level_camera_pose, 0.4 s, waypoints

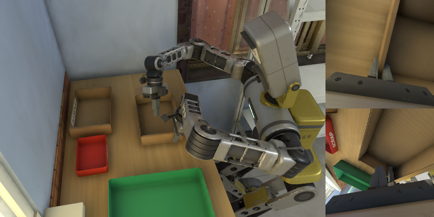R -34 830 850, 4 87 -50, 60 38 70, 0. L 41 916 783, -25 97 -4, -16 0 99, 9. Base. Camera 940, -1 69 73, 100 1 0
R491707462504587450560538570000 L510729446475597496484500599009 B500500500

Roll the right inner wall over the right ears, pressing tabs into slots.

R495707486508593463541531586005 L511729439475597496486500599006
